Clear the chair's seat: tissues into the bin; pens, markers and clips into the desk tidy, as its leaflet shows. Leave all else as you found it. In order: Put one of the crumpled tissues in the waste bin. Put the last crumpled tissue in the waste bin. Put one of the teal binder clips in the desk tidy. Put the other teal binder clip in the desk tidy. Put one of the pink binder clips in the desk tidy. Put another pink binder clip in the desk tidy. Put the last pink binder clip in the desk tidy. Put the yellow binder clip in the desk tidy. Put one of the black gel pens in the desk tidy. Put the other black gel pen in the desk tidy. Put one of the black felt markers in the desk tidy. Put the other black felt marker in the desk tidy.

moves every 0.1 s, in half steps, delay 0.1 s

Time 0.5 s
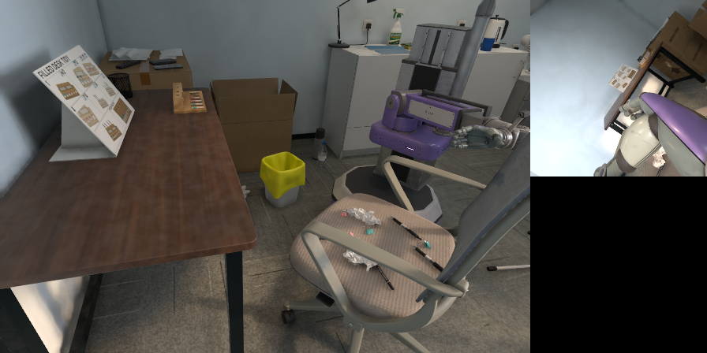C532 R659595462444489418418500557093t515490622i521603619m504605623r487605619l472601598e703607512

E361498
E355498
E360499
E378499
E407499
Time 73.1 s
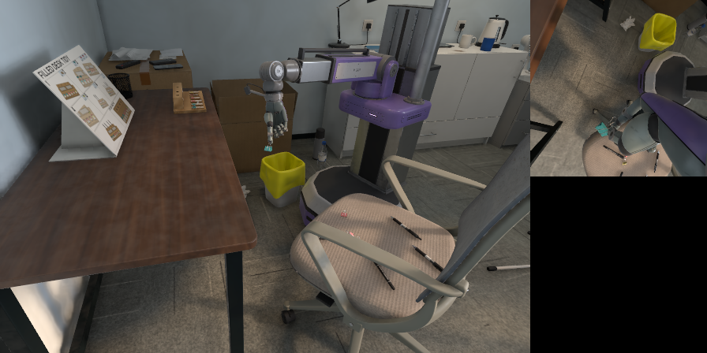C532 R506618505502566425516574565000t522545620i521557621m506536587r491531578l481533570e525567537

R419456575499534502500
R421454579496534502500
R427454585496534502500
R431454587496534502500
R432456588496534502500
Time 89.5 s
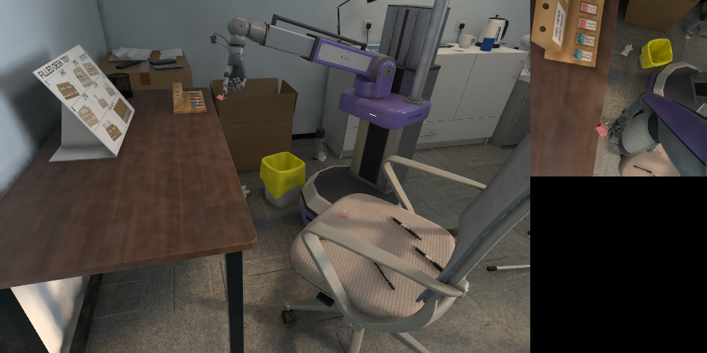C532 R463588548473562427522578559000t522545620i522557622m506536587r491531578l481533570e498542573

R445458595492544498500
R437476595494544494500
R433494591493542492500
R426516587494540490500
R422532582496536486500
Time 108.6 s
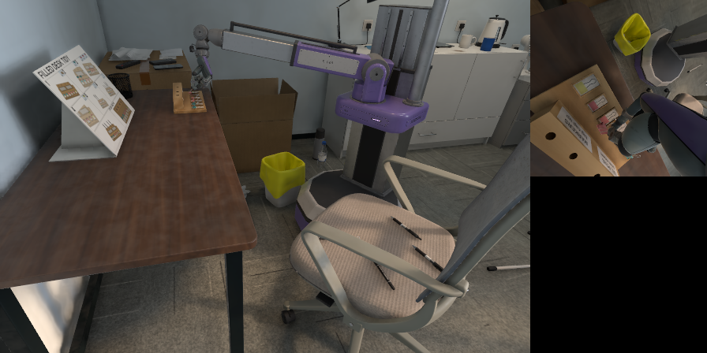C532 R421604609448562442568572516000t522545620i521557621m506536587r491531578l481533570e455555627

R510514503488490498500
R510518503487490497500
R505516504485496490500
R499508504485500487500
R497504503489500491500
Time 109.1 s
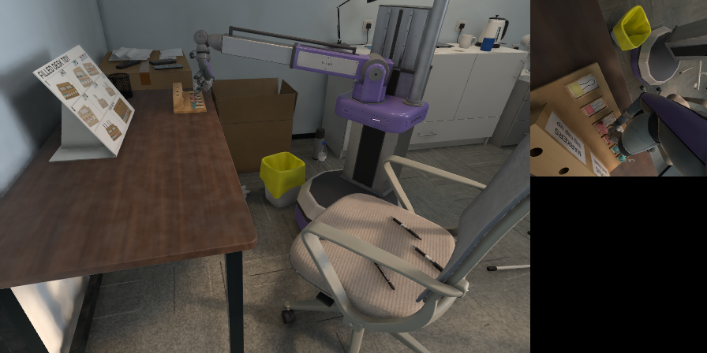C532 R423608609455557431571570511000t522545620i521557621m506536587r491531578l481533570e453560632

R500502503
R499500502502500501500
R499500502506500505500
R501500498514498511500
R507502495519498518500
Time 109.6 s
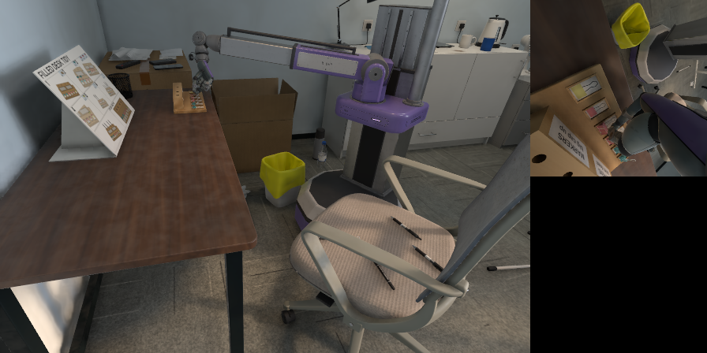C532 R422609610455557431570570512000t522545620i521557621m506536587r491531578l481533570e451562634

R509502492520500519500
R509502492519500518500
R505500494512500510500
hold
hold
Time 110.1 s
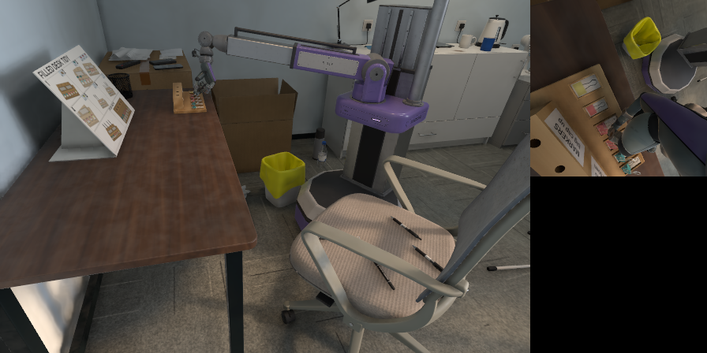C532 R423610609448560439561576523000t522545620i521557621m506536587r491531578l481533570e459561626

R502498501
hold
hold
R501500498
R503502497
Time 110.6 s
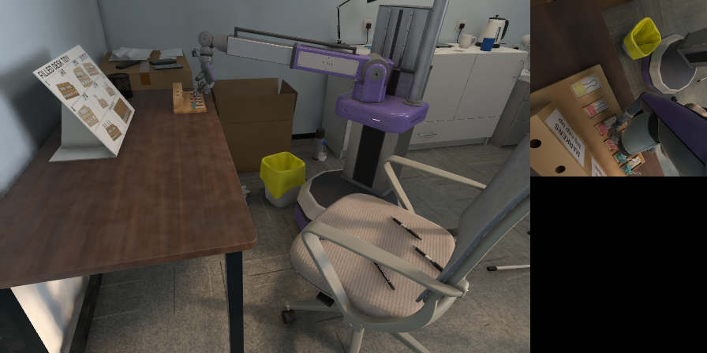C532 R423610609448560439561576523000t522545620i521557621m506536587r491531578l481533570e459560626

hold
hold
Rt498501500
hold
Rt501491501i499503500
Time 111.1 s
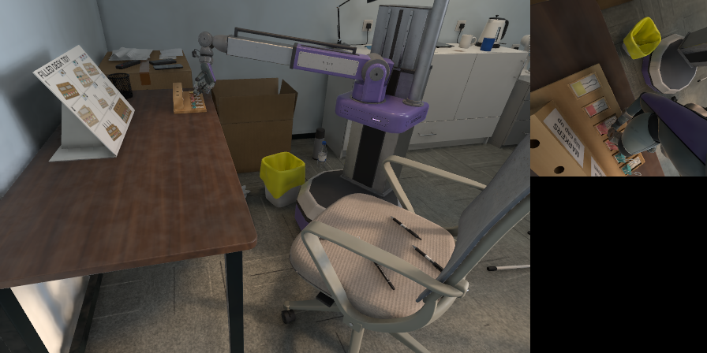C532 R423611608448560439561576523000t521543621i521556621m506536587r491531578l481533570e460561626

Rt504492501
Rt505492500
Rt500495501i500506502
Rt497498501i501502501
Rt496500501i501502501
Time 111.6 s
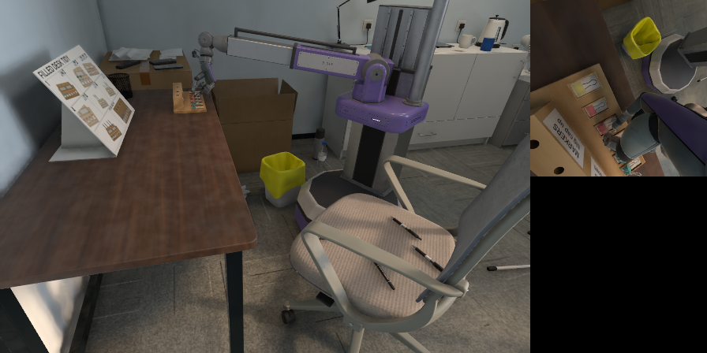C532 R423611608448560439561576523001t524533622i520562622m506536587r491531578l481533570e459561626

Ri500502500
hold
Ri500501500
Ri500501500
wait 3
R516480515i500499500
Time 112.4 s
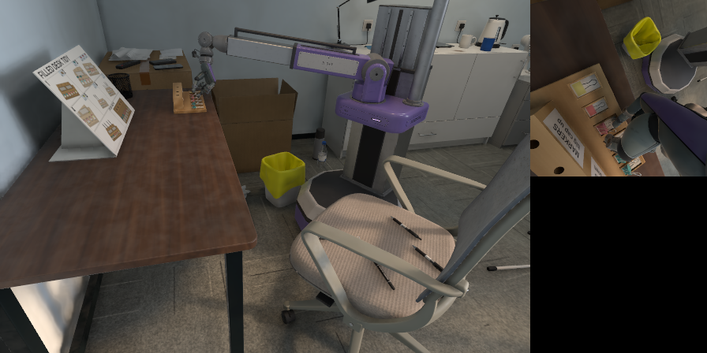C532 R423611608448560439561576523002t521534623i521564623m506536587r491531578l481533570e459561626

R534468525500498500500
R550478492502492501500
R558500444502486501500
R560514415502482501500
R560524405502480501500
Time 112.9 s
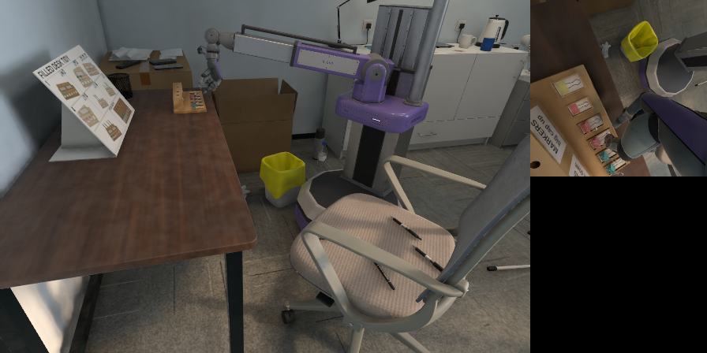C532 R433607606451560437559576527001t521534623i521563623m506536587r491531578l481533570e468558624

R561528403502480501500i500501500
R564528403500480503500
R569526406500480503500
R572524412502480501500
R575524414502478501500i500499500
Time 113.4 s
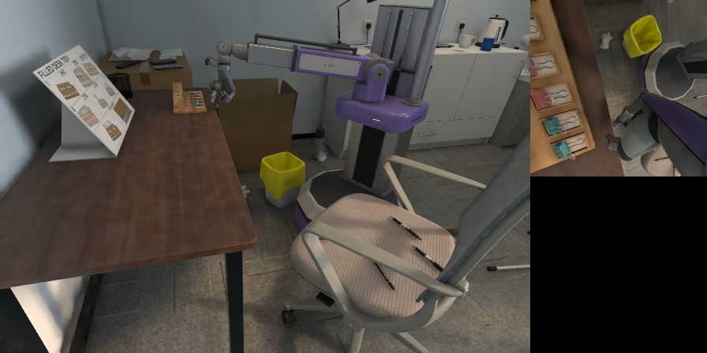C532 R450615579461560430551577538002t521534623i521564623m506536587r491531578l481533570e484565602

R578526417502478501500
R583526421502478501500
R586524426500478503500
R590522429500478503500i500501500
R594522430502476501500
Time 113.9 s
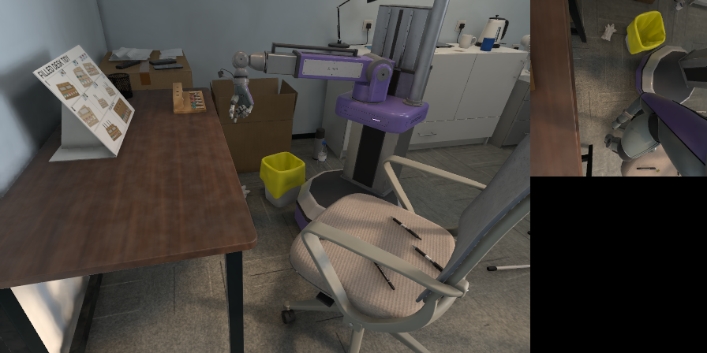C532 R473622557474561425540578549001t521534623i521563623m506536587r491531578l481533570e502571583

R591524433502476501500
R590526431502474501500
R585530428502472501500i500499500
R578534424502472501500
R573538420503470500500
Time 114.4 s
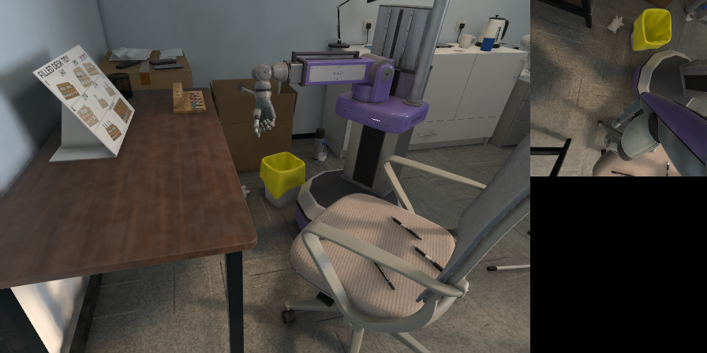C532 R498629537491562422526577558002t521534623i521564623m506536587r491531578l481533570e523577568

R573542417503468500500
R573542417503468500500i500501500
R572542422503468500500
R576542426503468500500
R581544429503468500500
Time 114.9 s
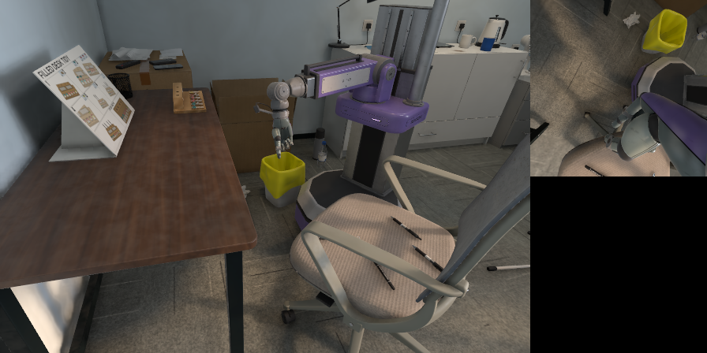C532 R519641515513564424507575565002t521534623i521564623m506536587r491531578l481533570e535585548

R584544435502466501500i500499500
R585542435502466501500
R584540432502466501500
R581538424500466503500
R571532416500466503500i500501500
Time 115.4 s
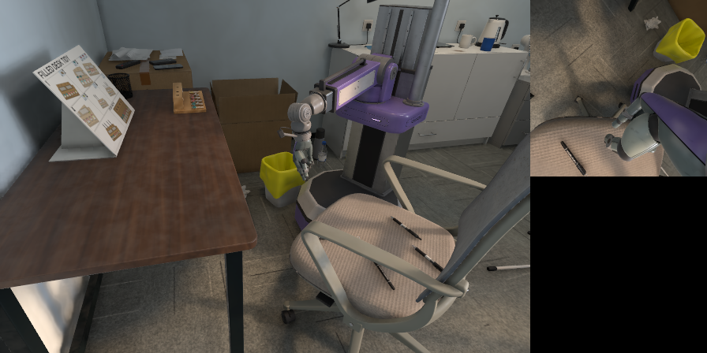C532 R543653496534567434485574566001t521534623i521563623m506536587r491531578l481533570e551595530

R565528408497466503500
R563526401496468505500
R561524403496470505500
R566522404496470505500i500499500
R570522408496470505500
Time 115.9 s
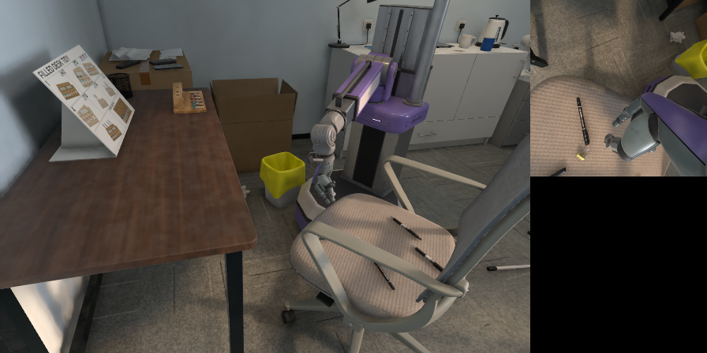C532 R563662471550568447462573557002t521534623i521564623m506536587r491531578l481533570e563602506

R576522410495470503500
R580522415495472503500
R583522421495472503500i500501500
R585522425495474503500
R585524430495476503500
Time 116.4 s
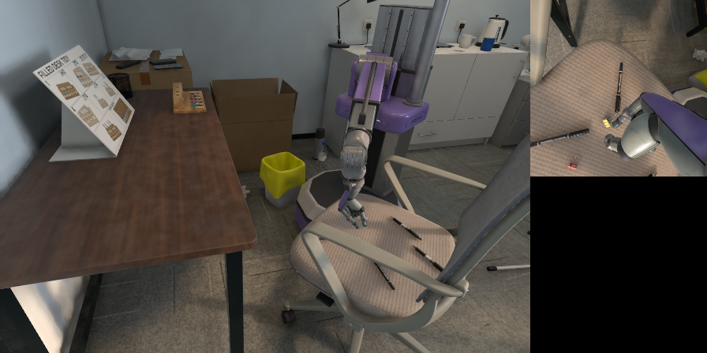C532 R585669448560569460445572542001t521534623i521564623m506536587r491531578l481533570e579608483

R581528439496478502500
R559534460497486500500i500499500
R535536479
R518522491
hold
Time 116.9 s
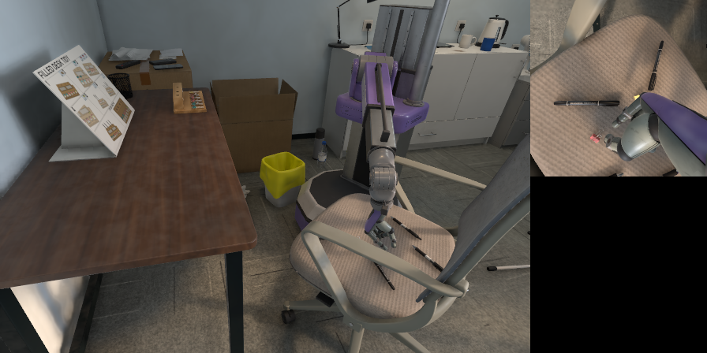C532 R603678435565569469438572531001t521534623i521564623m506536587r491531578l481533570e594616469

R499498502499500502500i500501500
hold
hold
hold
Ri500499500
R499498502
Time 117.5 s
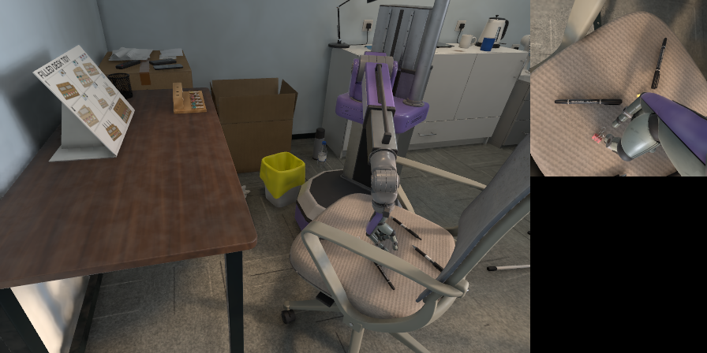C532 R604679434564570468438572531002t521534623i521564623m506536587r491531578l481533570e595617469

hold
R499498502
Ri500501500
hold
R499498502
R504502498
R511510493i500499500
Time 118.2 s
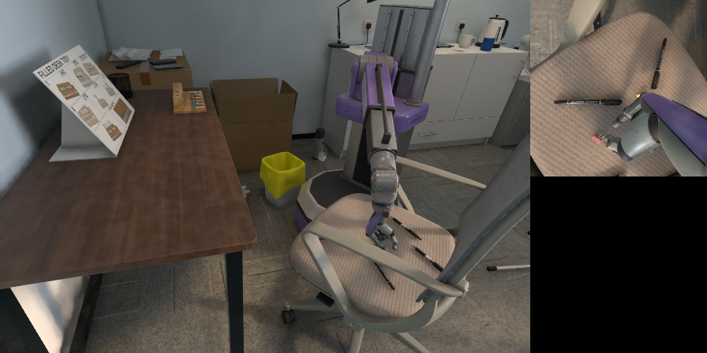C532 R604679434564570468438572531002t521534623i521564623m506536587r491531578l481533570e595617469

R517514488500498500500
R520516488
R519518490
R518518491i500501500
R512512495
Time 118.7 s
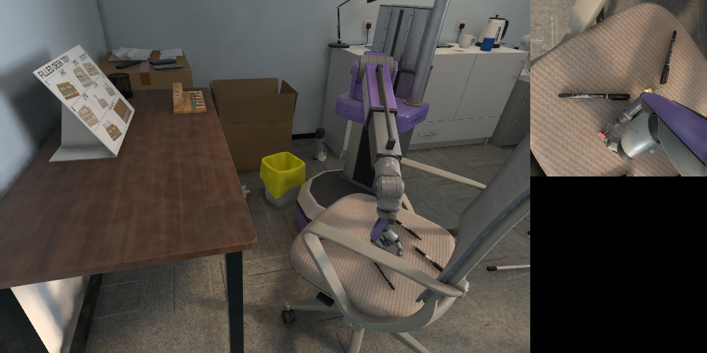C532 R608683432565570469437572530001t521534623i521563623m506536587r491531578l481533570e598621466

R507504498
hold
hold
hold
Rt500511498i501493499
hold
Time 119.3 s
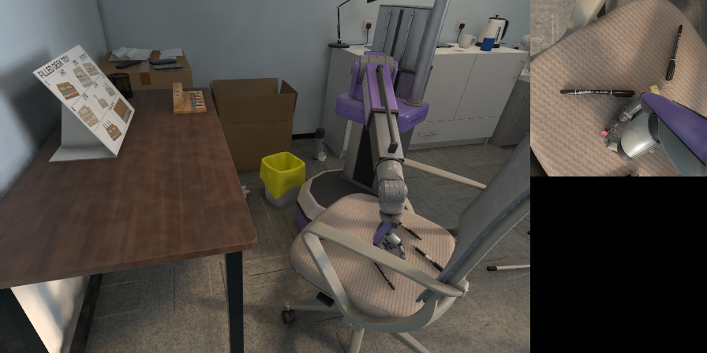C532 R610685431565570469437572530001t521534623i521564623m506536587r491531578l481533570e600622465

Ri500493499
Rt500503499i499495499
Rt500503499
Rt500504497i500497499
Rt501505497
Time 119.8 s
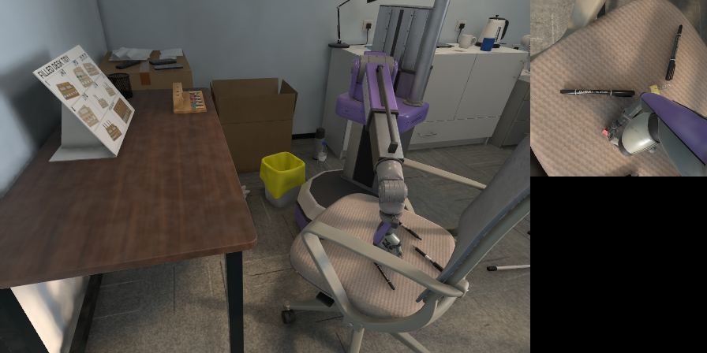C532 R610685431565570469437572530000t521543621i521557622m506536587r491531578l481533570e600622465

Rt501506496
Rt502506497
Rt502506498
hold
hold
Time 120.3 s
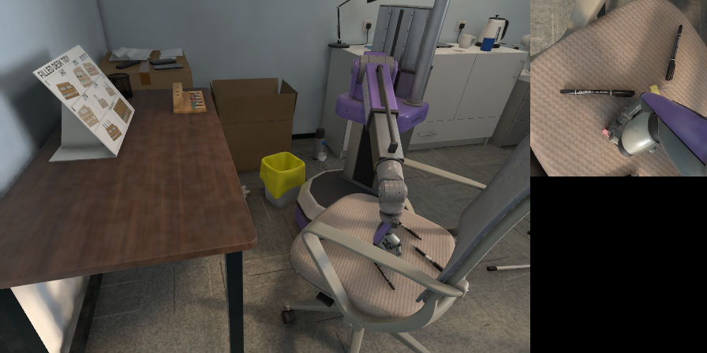C532 R610685431565570469437572530000t522545619i522558622m506536587r491531578l481533570e600622465

R499474502
R497448503
R488420505498502499500
R476406511497506500500
R457400524494512501500
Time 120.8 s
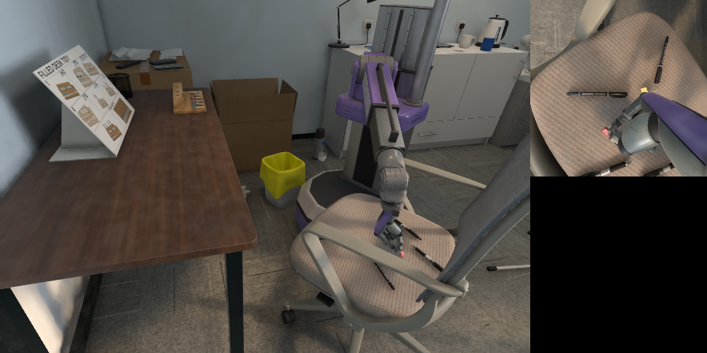C532 R608672431564569467438572530000t522546619i522558622m506536587r491531578l481533570e599614466

R440402536492518501500
R430406544490520500500
R429410548490522502500
R427414554490522502500
R427418557490524502500
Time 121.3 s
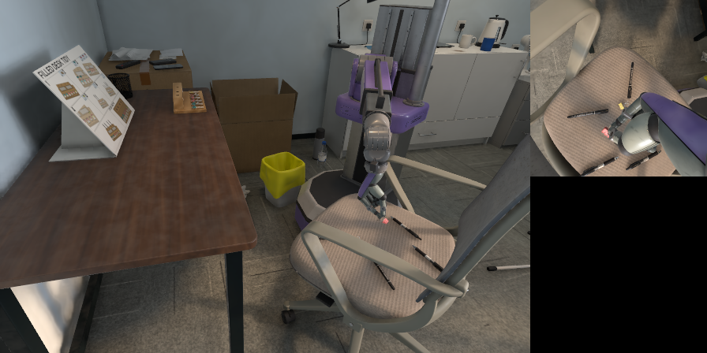C532 R591647442556567452442574535000t522546619i522558622m506536587r491531578l481533570e588592481

R422424555492526501500
R411432551492528501500
R400444543494530501500
R394454535497532500500
R389462531497532500500
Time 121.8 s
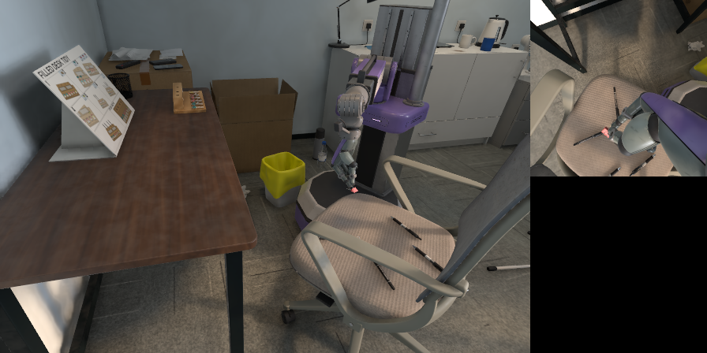C532 R567629454541564435452576544000t522546619i522558622m506536587r491531578l481533570e574577499

R387466534497532500500
R389468538498532499500
R390468539500532500500
R392468543499532502500
R393468549497532500500
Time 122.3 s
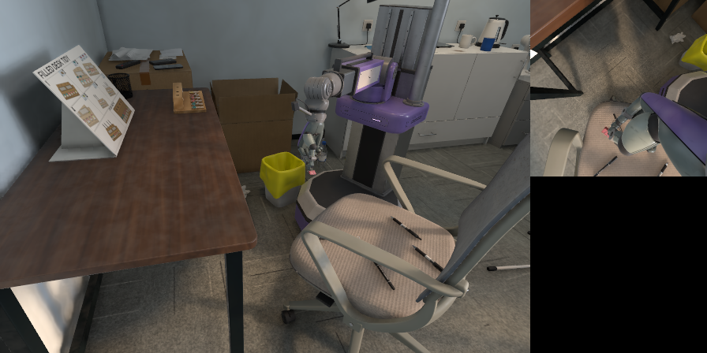C532 R536620463520563425467577555000t522546619i522558622m506536587r491531578l481533570e554570507

R397468553498532499500
R399468557500532500500
R402468562499532502500
R404466566497532500500
R406466570498530499500
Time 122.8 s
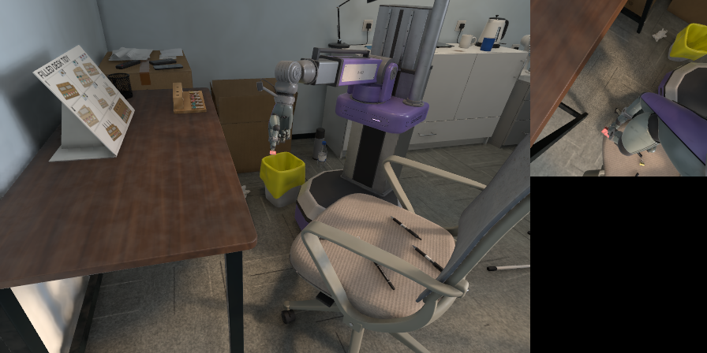C532 R507611478498561421485578561000t522546619i522558622m506536587r491531578l481533570e536563518

R410466571498530499500
R415466575499532502500
R417466582499532502500
R420466585499530502500
R425468586497530500500
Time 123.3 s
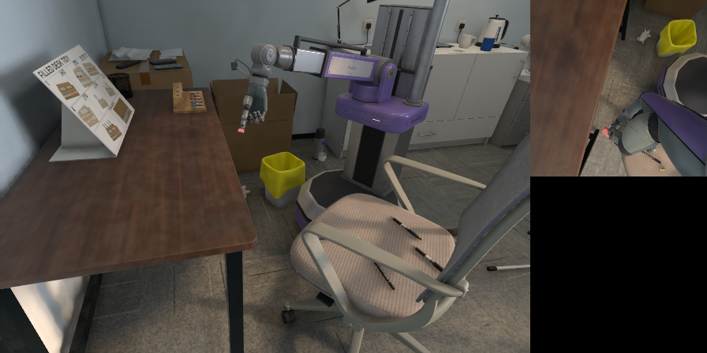C532 R482602499476560424504579561000t522546619i522558622m506536587r491531578l481533570e519556532

R429468589497530500500
R431464594499530502500
R435464594499530502500
R439466597497530500500
R444466599497530500500
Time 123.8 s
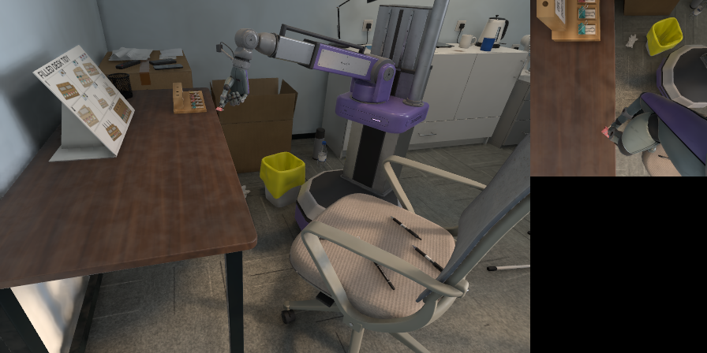C532 R463593525456558432520581556000t522546619i522558622m506536587r491531578l481533570e506548550

R448466602500530500500
R452466603500530500500
R455464605497530500500
R458468608497530500500
R459472606499530502500
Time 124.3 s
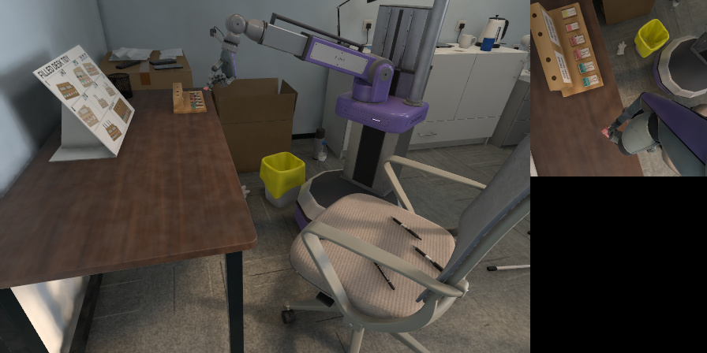C532 R448584553439557445535582546000t522546619i522558622m506536587r491531578l481533570e496540569

R457480607500530500500
R455490608500530497500
R449504606499528492500
R443518601500526490500
R440530598500526490500
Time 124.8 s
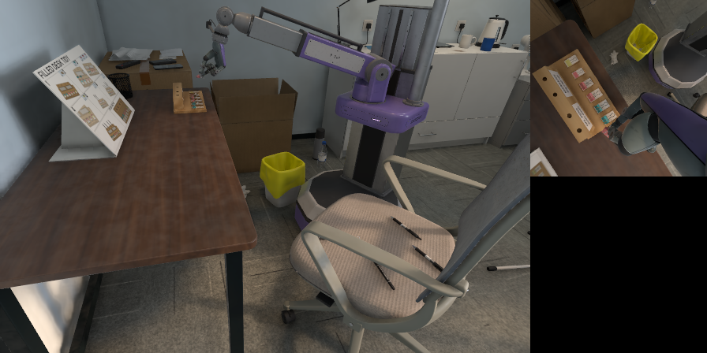C532 R435582583429560462549580534000t522546619i522558622m506536587r491531578l481533570e485537589

R443538595500524490500
R447544593499524489500
R450548593499522489500
R457554587500520490500
R467560571502518491500
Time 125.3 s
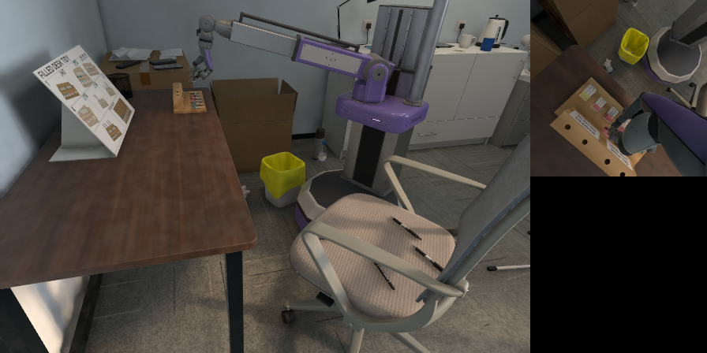C532 R420594610429567477564574521000t522546619i522558622m506536587r491531578l481533570e465544609

R483560543501510496500
R496556515
R502532501
hold
hold
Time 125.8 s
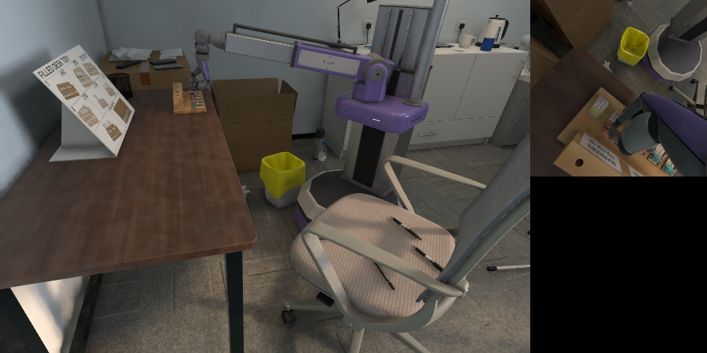C532 R416607618430569482567572517000t522546619i522558622m506536587r491531578l481533570e458556616

hold
hold
hold
R503498497
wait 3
R507500504494502498500
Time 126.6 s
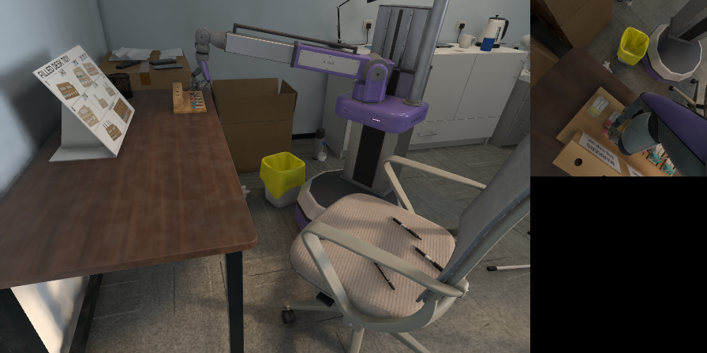C532 R416607618430569482567572517000t522546619i522558622m506536587r491531578l481533570e459556616

R513502506488502495500
R515504507487500494500
R512506507485500493500
R505506507482500488500
R498504506481502485500
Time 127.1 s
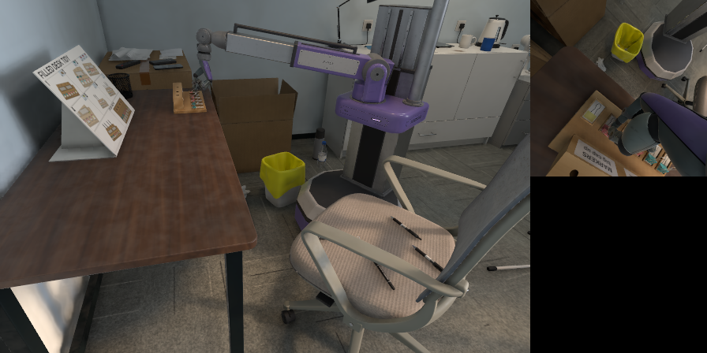C532 R419608619433570476570571509000t522546619i522558622m506536587r491531578l481533570e459556622

R496504505489502488500
R499502502
R499500502502498501500
R499500502506498505500
R503504497514498514500
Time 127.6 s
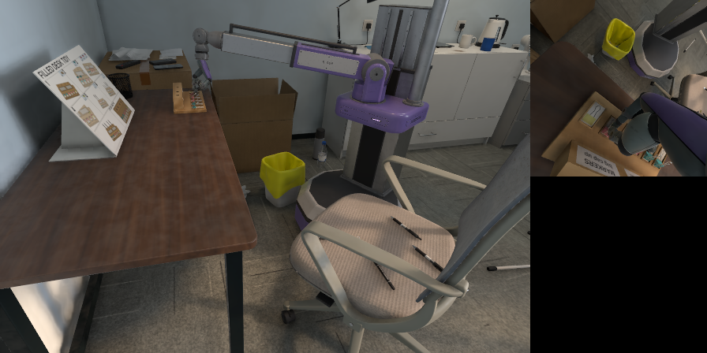C532 R418610620438573470575566504000t522546619i522558622m506536587r491531578l481533570e454557626

R508506494522498521500
R509504492523500522500
R508502494522500521500
R507500495514500511500
R504498498505500504500
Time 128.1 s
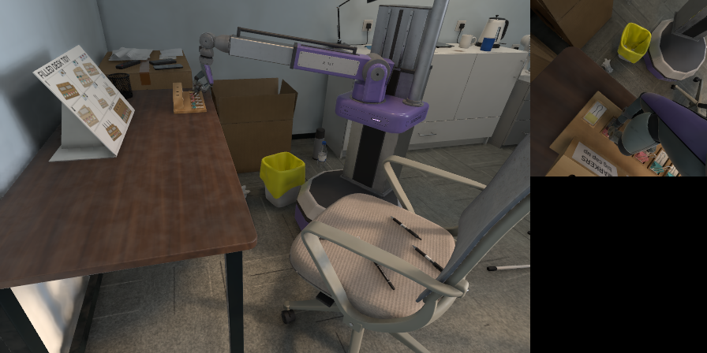C532 R419611619427566482563575517000t522546619i522558622m506536587r491531578l481533570e464560617

hold
hold
Rt501490502i500503500
Rt502489502
Rt503488502i499503500
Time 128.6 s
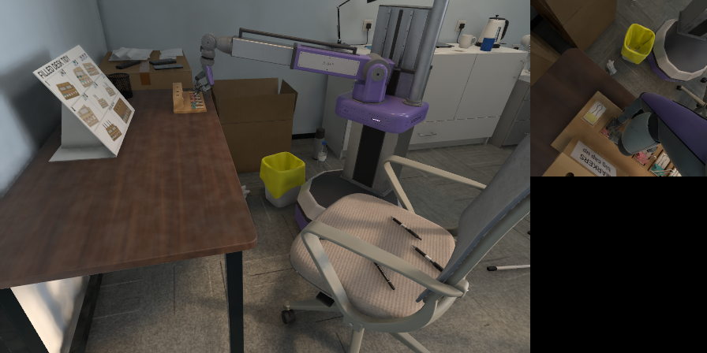C532 R419611619426565483562576519000t523544620i522559622m506536587r491531578l481533570e465560616

Rt499492502i499504501
Rt497498501i500499500
Ri500498500
Rt498502500i500499500
hold
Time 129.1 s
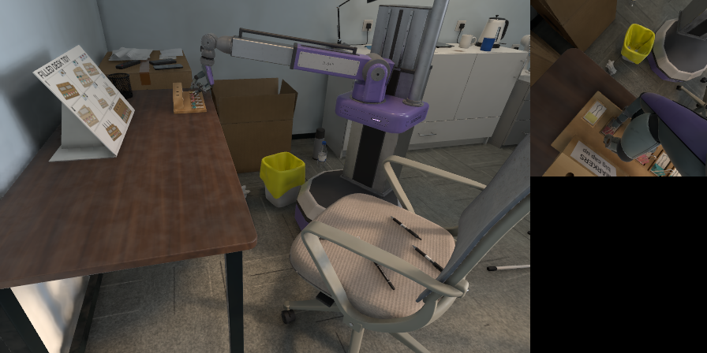C532 R419611619426565483562576518000t522533622i521561622m506536587r491531578l481533570e465560616

Ri500502501
hold
Ri500502500
hold
R504496501i500501500
R523480503i500501500
R544466500500498500500
R555472468500492500500
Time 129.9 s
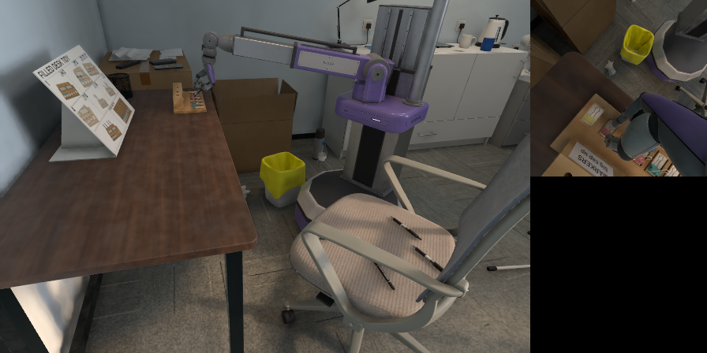C532 R422608619426565483562576519001t521534623i521564623m506536587r491531578l481533570e467559616

R558486429502484501500
R556500404500478503500
R553512394500476503500
R555516392500476503500
R558514395500476503500
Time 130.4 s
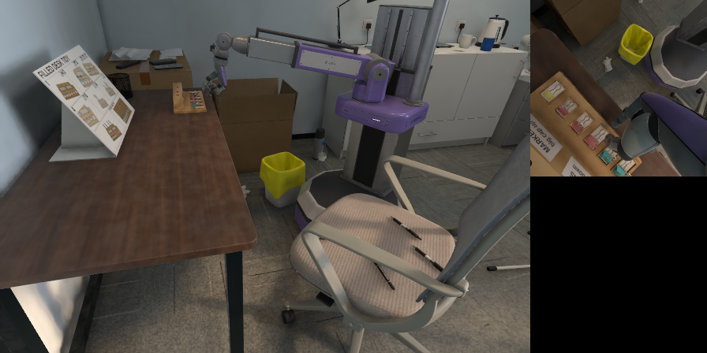C532 R438608597428564471556577530001t521534623i521564623m506536587r491531578l481533570e482558602

R560514399499476502500
R564516400499474502500
R570514402500474503500
R575514406500474503500
R576516410499472502500
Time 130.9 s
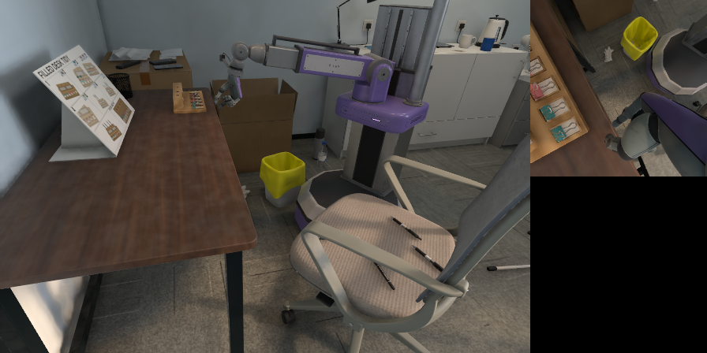C532 R455612568435562456546578542001t521534623i521564623m506536587r491531578l481533570e500562582

R577518413499472502500
R575520412500472500500
R574522410500472500500
R572526409500470500500
R568532408500470497500
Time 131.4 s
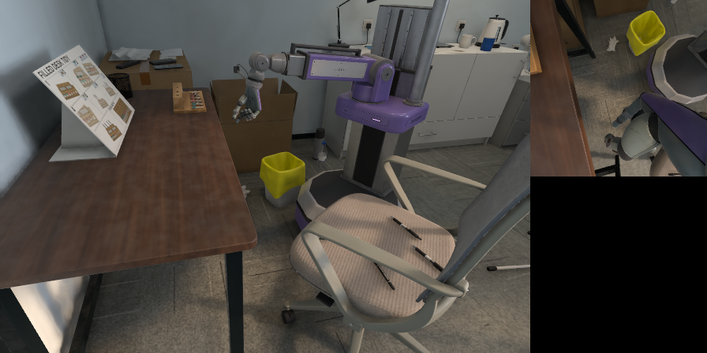C532 R476618543448561441532579553001t521534623i521564623m506536587r491531578l481533570e518567566

R565536408500470497500
R568538408501468498500
R569538412503470497500
R571538416501470496500
R577538418500468497500
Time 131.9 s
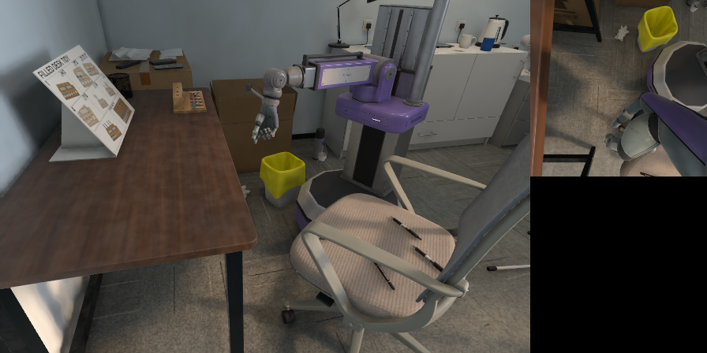C532 R496628518467563430517577561001t521534623i521564623m506536587r491531578l481533570e531575549

R579538423501468498500
R582540425503468497500
R584538426503470497500
R585540430503470497500
R585544430501468496500
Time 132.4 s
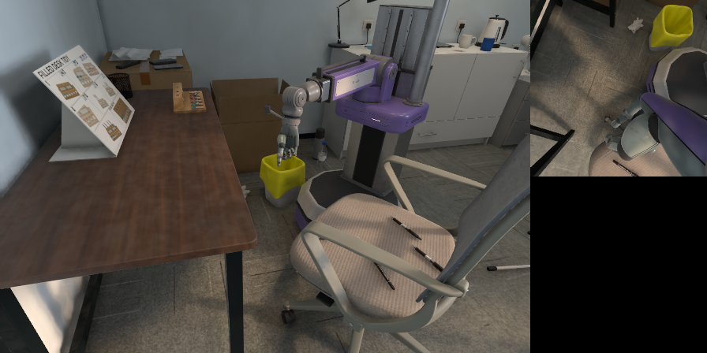C532 R519639496489565425500575566001t521534623i521564623m506536587r491531578l481533570e545583534

R584546432501468496500
R583546434503470497500
R584548435503470497500
R588550437503468497500
R590550444503470497500
